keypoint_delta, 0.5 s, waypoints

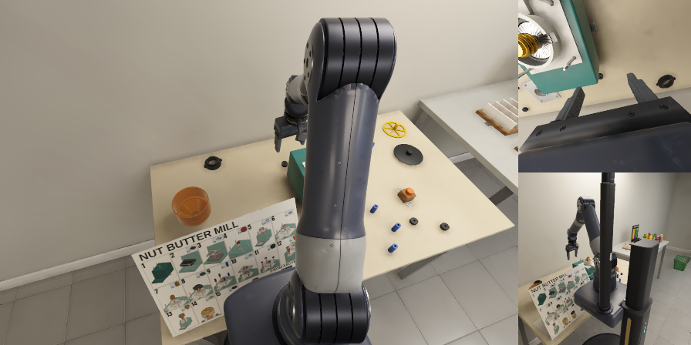R 102 612 584, -3 100 9, -93 1 -36, 79. Base. Head -17 53. Camera 850, 0 80 61, 100 0 0

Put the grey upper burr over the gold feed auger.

R331579565509500514487499483 B500500500
